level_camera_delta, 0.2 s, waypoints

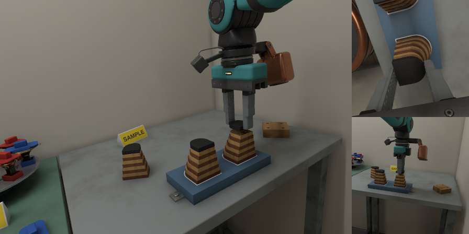R 122 152 446, 0 100 0, -52 0 85, 40. Camera 263, -3 28 96, 99 11 0

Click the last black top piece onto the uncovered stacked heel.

R501504500500500500489
